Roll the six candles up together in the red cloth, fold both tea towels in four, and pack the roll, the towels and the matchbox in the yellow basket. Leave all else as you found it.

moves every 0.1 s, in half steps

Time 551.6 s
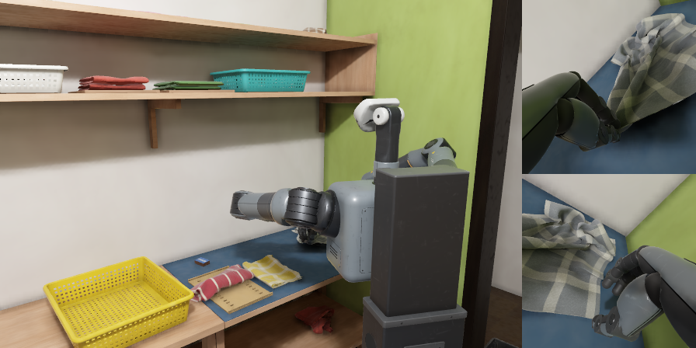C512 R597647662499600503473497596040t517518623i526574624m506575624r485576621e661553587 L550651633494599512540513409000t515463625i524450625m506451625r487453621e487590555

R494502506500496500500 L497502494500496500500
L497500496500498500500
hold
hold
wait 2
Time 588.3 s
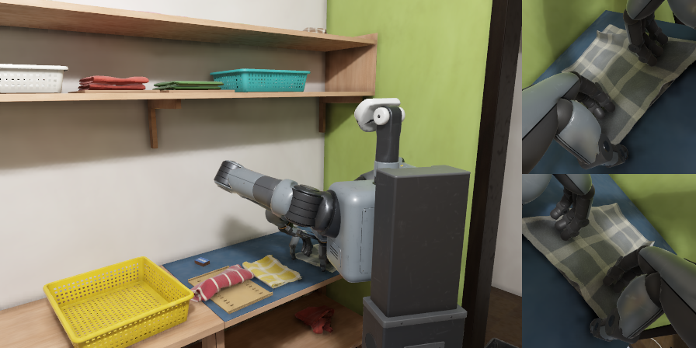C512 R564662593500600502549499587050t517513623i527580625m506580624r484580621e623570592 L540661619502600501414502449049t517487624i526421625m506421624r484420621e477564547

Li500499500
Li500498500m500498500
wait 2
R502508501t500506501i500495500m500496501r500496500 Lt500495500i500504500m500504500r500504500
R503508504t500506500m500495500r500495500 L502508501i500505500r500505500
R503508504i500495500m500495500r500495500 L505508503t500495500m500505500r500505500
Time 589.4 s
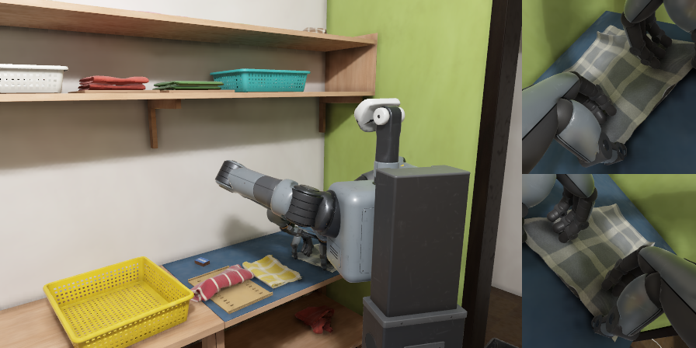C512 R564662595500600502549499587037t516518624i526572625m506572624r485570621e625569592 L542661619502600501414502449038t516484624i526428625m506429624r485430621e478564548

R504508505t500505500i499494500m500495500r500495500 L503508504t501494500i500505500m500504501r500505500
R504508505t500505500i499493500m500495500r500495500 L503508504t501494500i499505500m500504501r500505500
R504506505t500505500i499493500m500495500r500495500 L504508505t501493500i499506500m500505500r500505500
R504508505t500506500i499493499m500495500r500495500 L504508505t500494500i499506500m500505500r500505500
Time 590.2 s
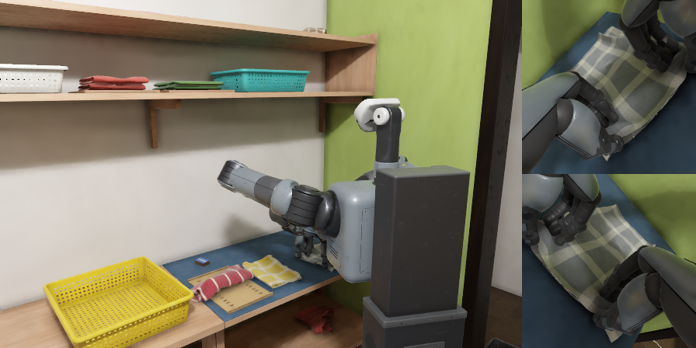C512 R565662597499600501549499587018t516525625i525559625m506560625r486557621e626569593 L544661621502600501414502449017t517473625i525440626m506440625r486442621e480564549

R507508508t500511499i499494500m500495500r500495500 L504508505t500491499i499508499m500505500r500505500
R507508508t500511499i499493500m500495500r500495500 L504508505t500491499i499508499m500506500r500506500
R506506506t501509499i499494499m500495500r500495500 L504508505t500496499i499507499m500506500r501506500
R506508506t500509499i499494499m500495500r500495500 Li499507499m500506500r501506500
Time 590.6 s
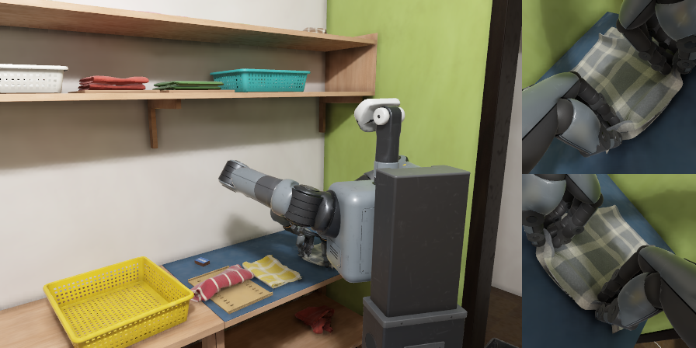C512 R566662598499600501549499587006t517531625i524552625m506555625r487551621e627569593 L545661621502600501414502449004t517468624i524447625m506447625r487449621e481564550

Rt500504499m500494500r500495500 L499508502i499506499m500506500
Rm500494500 Lt500495499i500502499m500501499
Rt500509498i500498499m500499499 Lt501486497i500505498m500502498
Rt501518495i500494498m500498498 Lt502479494i499509496m500505497
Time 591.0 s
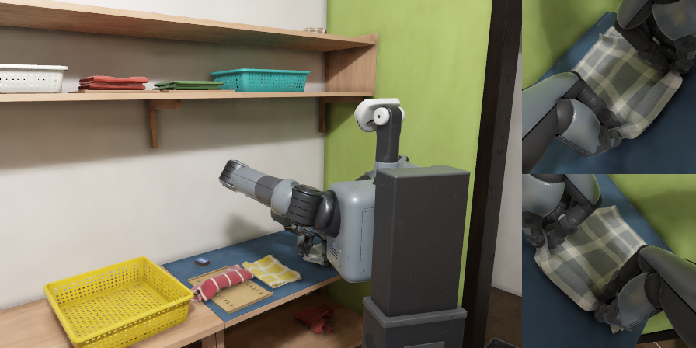C512 R566662598499600501549499587003t517530625i524550625m506551625r487547621e628568593 L545661621502600501414502449000t517467624i524451624m506450624r487452621e481564550

Rt502526492i499490496m500496497 Lt502476491i499510495m500506497
Rt503528490i499487495m500495497 Li499511495m500507497
Lt503476491
Lt503477492
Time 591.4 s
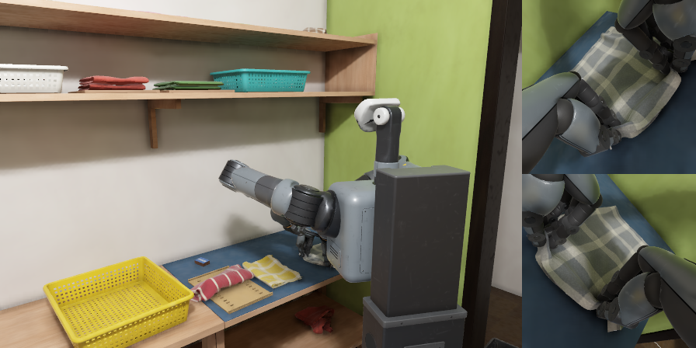C512 R566662598499600501549499587000t516534624i524549625m506550624r487547621e627569593 L545661621502600501414502449000t517465623i524450625m506450624r487452621e481564550

Rm500495498
R502504501 L499506502i499512495
R504500502t503525491 L501500503t502479492
R503490504 L502492505
R503478504 L501480507t502480493m500507497
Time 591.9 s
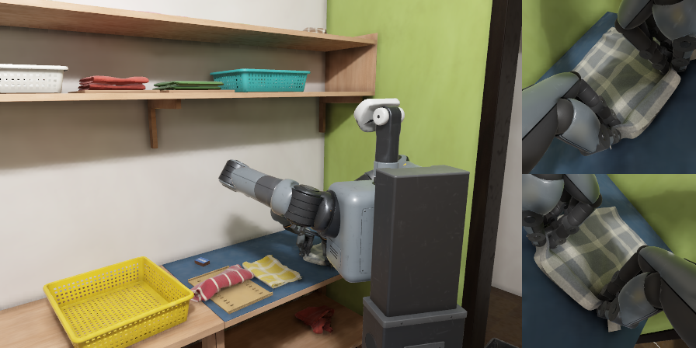C512 R567661599500600501549499587000t516535624i524549625m506550624r487547621e628568593 L545660622502600501414502449000t517464623i524450625m506450625r487452621e481563550

R503468504 L502468505i499512495
R503462504i499488495 L502462505
R504460505 L503460506
R506460506t504523492 L505460507
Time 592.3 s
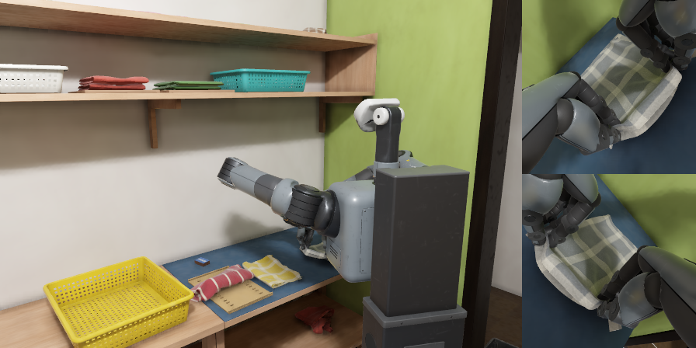C512 R567655600500600501549499587000t515535624i524550625m506550624r487547621e631563593 L546654623502600501414502449000t517464624i524449625m506450625r487452621e480561549

R503462506 L502462508e502480496
R502464505i499488495 L502464508
R503472504 L502470505
R502480501 L501480503
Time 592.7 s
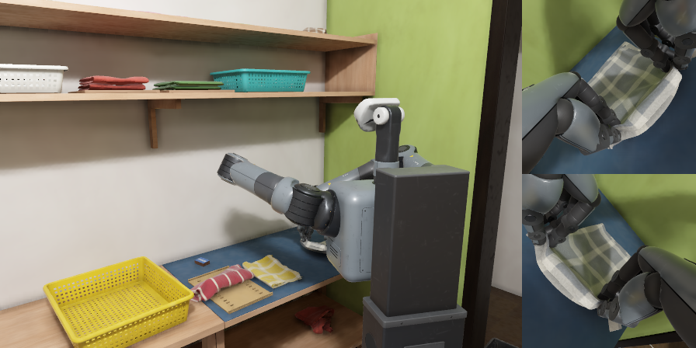C512 R568646601500600501549499587000t516536624i524550625m506550624r487547621e633558592 L546645625502600501414502449000t517464624i524449625m506450625r487452621e480557548

R502488501 L501490503
L500496500
R500500500
L500500500
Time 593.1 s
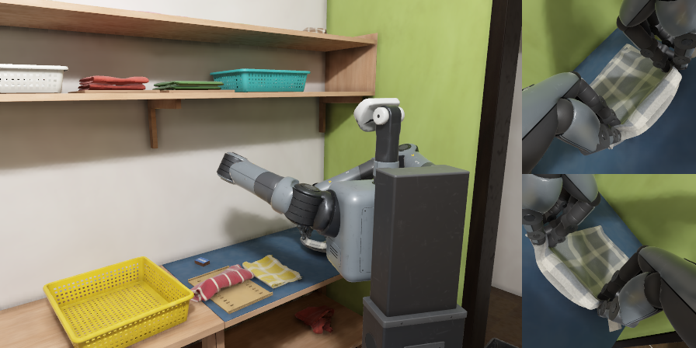C512 R568644601500600501549499587000t516536624i524550625m506550624r487547621e634557592 L547643625502600501414502449000t517464624i524449625m506450625r487452621e480557547

hold
hold
hold
R500498500
R500492500498502499500 L500494500499500502500
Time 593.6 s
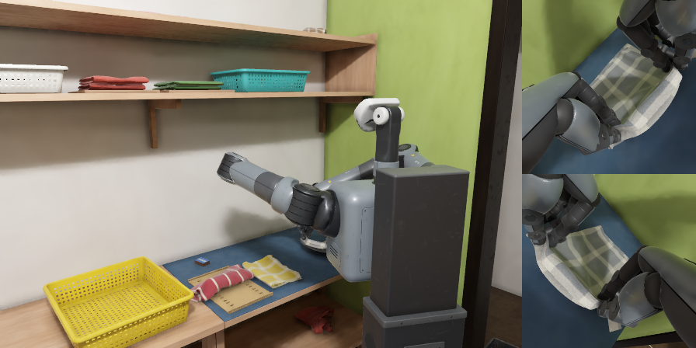C512 R568644601500600501549499587000t516536624i524550625m506550624r487547621e634557592 L547643625502600501414502449000t517464624i524449625m506450625r487452621e480557547

R502486501497502501500 L501486503498502504500
R504474502498502504500 L504474505498504504500
R503464504498502504500 L506462506
R503454504498504504500 L503452506499502502500
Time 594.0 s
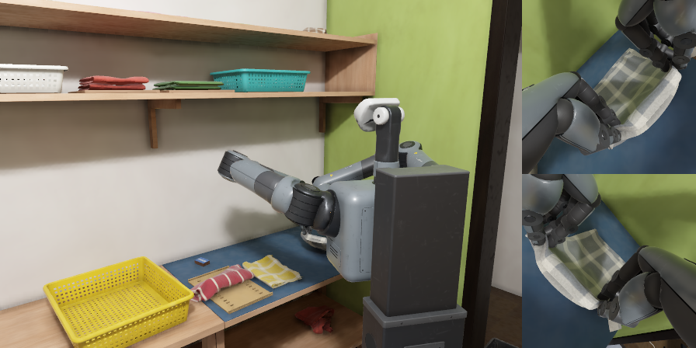C512 R568638602498600499551502586000t516536624i524550625m506550624r487547621e637555591 L547637626500600499413499451000t517464624i524449625m506450625r487452621e480555547

R501446503 L503444506498502504500
R499438502497502501500 L502440505496502503500e508476498
R498436504496502503500 L502436505496504503500e510474499
R496436503496504503500 L502436505498504504500
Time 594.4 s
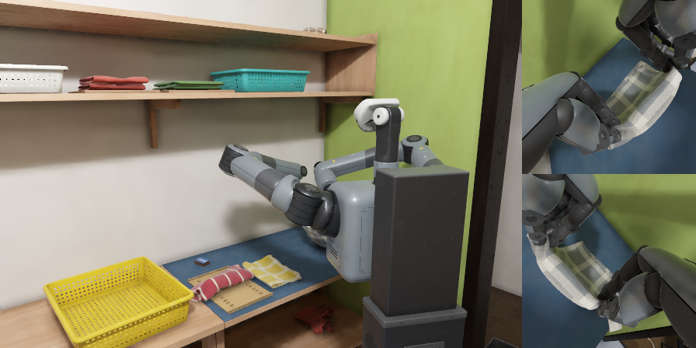C512 R568624603496600497553505585000t516536624i524550625m506550624r487547621e640549590 L548623627497600497412496453000t517464624i524449625m506450625r487452621e481550546

R496436500498504504500 L498436504498502504500
R492438498498502504500 L496438500495502504500
R489442494496502503500 L492442498495502504500
R488444493495502504500 L490446497498502504500
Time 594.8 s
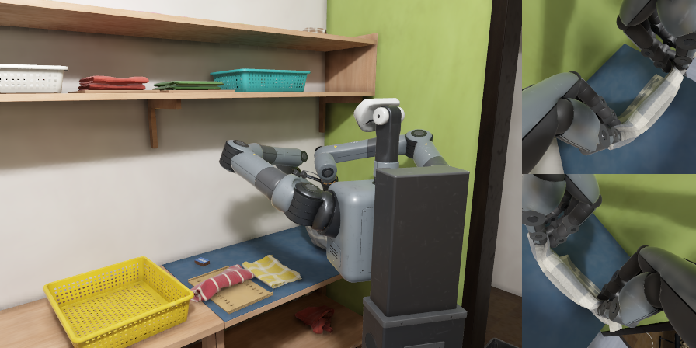C512 R566611602493600495554508584000t516536624i524550625m506550624r487547621e642544587 L546610627495600495411493455000t517464624i524449625m506450625r487452621e482547545

R486450492497502505500 L489448496498502504500e503478490
R482454490498502504500 L486454492495502504500
R482458488496502503500 L482458490495502504500
R480462487495502504500 L480462487497502505500
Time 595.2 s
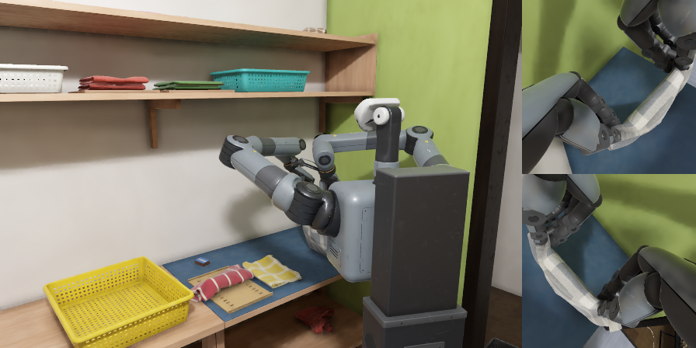C512 R562601600490599493555511582000t516536624i524550625m506550624r487547621e641541586 L543600625492599493411489456000t517464624i524449625m506450625r487452621e482543543

R478464486 L480464487498502504500
R479468484498502504500 L480470487496502503500
R477474483e483478489 L478472486496502503500
R477478483499500502500e480470482 L479476484498500504500
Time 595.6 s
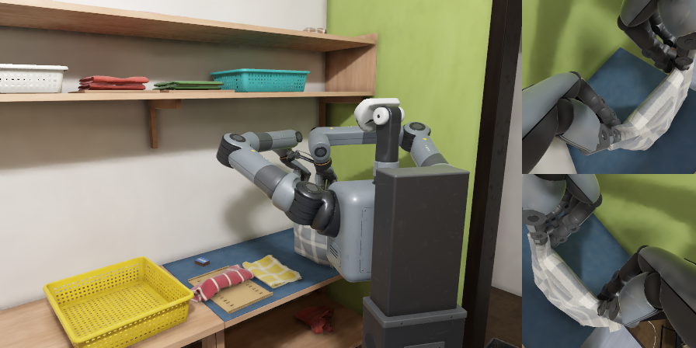C512 R558595597488599491556514582000t516536624i524550625m506550624r487547621e637538584 L539594622490599491410487458000t517464624i524449625m506450625r487452621e480541539

R477480483499500502500e481476485 L477480483
R478484481 L477484483499500502500
R479488484499500502500 L481488485
R483490489 L484492487
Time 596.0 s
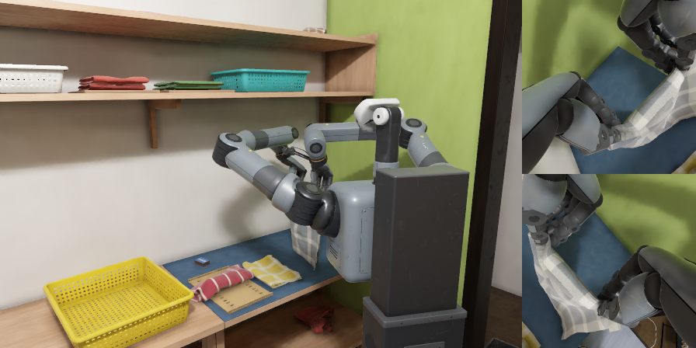C512 R552591593487599491556515582000t516536624i524550625m506550624r487547621e633534582 L534590618488599491411486458000t517464624i524449625m506450625r487452621e478540535

R485492490499500502500 L485494490
R490496490 L489496492499500502500
R495498493 L494498494
hold
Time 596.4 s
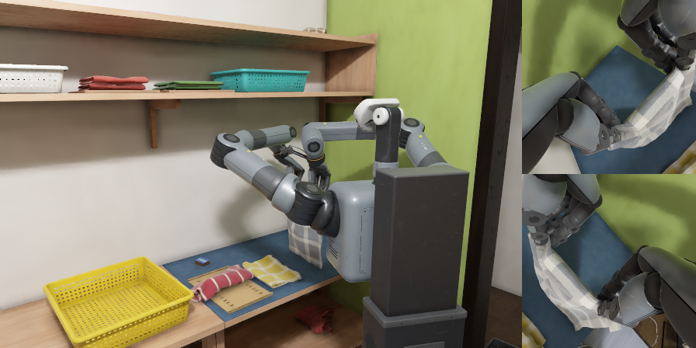C512 R550590591486599491556515582000t516536624i524550625m506550624r487547621e631534582 L532590616488599491411485458000t517464624i524449625m506450625r487452621e477540533

L500498500
R500500500
hold
hold
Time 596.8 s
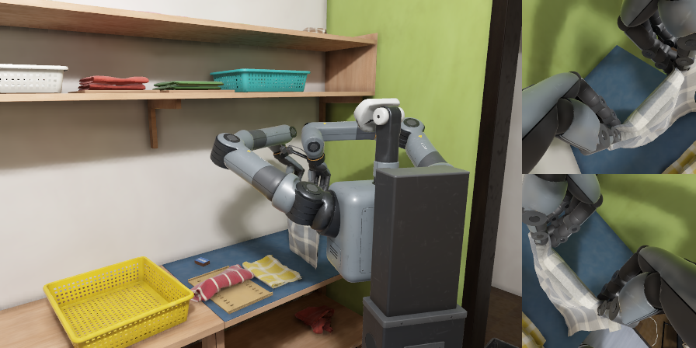C512 R550590591486599490556516582000t516536624i524550625m506550624r487547621e631534582 L532589616488599490411485458000t517464624i524449625m506450625r487452621e477540533

hold
hold
hold
hold
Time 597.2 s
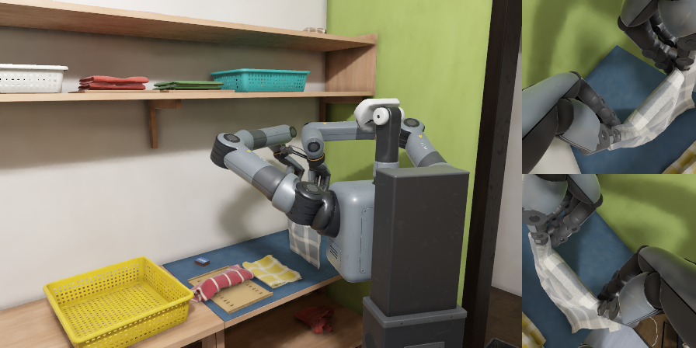C512 R550590591486599490556516582000t516536624i524550625m506550624r487547621e631534582 L532589616488599490411485458000t517464624i524449625m506450625r487452621e477540533

hold
hold
hold
hold
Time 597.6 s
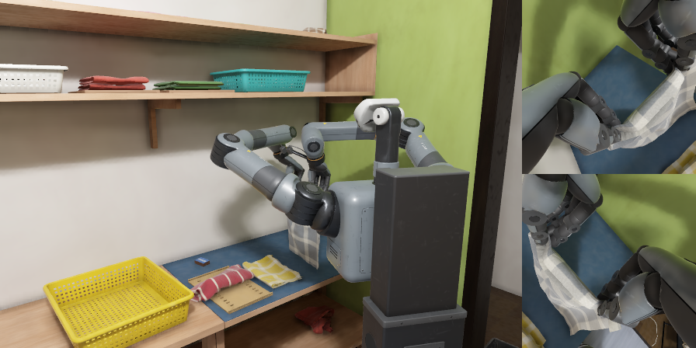C512 R550590591486599490556516582000t516536624i524550625m506550624r487547621e631534582 L532589616488599490411485458000t517464624i524449625m506450625r487452621e477540533

hold
hold
R504500502 L502502501
R505502503 L504502502e506494506
